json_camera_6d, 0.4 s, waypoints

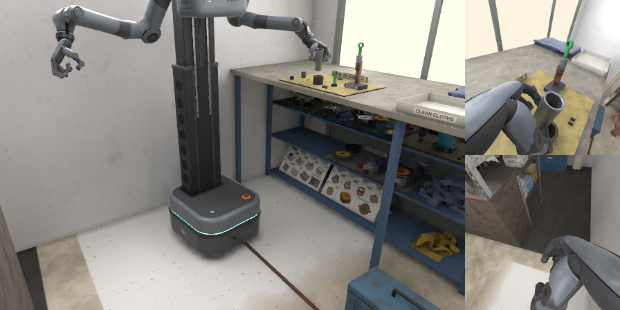R -603 -308 1324, 61 79 11, -76 61 -23, 22, tips 17 19 107, 26 73 109, 6 44 75, -13 40 66. L 436 -470 1754, -14 94 -30, -99 -15 -3, 15, tips 16 -24 108, 26 -67 110, 6 -45 63, -14 -43 56. Base. Camera 1242, -2 -92 -40
{"right": {"position": [-0.603, -0.308, 1.324], "rotation": [0.250, -0.060, -0.966, -0.755, 0.613, -0.233], "gripper": 0.022, "thumb": [0.017, 0.019, 0.107], "index": [0.026, 0.073, 0.109], "middle": [0.006, 0.044, 0.075], "ring": [-0.013, 0.040, 0.066]}, "left": {"position": [0.436, -0.470, 1.754], "rotation": [0.071, -0.296, -0.952, -0.988, -0.153, -0.026], "gripper": 0.015, "thumb": [0.016, -0.024, 0.108], "index": [0.026, -0.067, 0.110], "middle": [0.006, -0.045, 0.063], "ring": [-0.014, -0.043, 0.056]}, "base": [0.000, 0.000, 0.000]}

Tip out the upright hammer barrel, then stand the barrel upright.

{"right": {"position": [-0.605, -0.307, 1.325], "rotation": [0.250, -0.059, -0.966, -0.755, 0.613, -0.233], "gripper": 0.023, "thumb": [0.017, 0.018, 0.107], "index": [0.026, 0.073, 0.109], "middle": [0.006, 0.044, 0.075], "ring": [-0.013, 0.040, 0.066]}, "left": {"position": [0.434, -0.488, 1.795], "rotation": [0.140, -0.058, -0.988, -0.990, -0.030, -0.139], "gripper": 0.000, "thumb": [0.022, -0.046, 0.099], "index": [0.024, -0.043, 0.095], "middle": [0.006, -0.045, 0.063], "ring": [-0.013, -0.042, 0.057]}, "base": [0.000, 0.000, 0.000]}
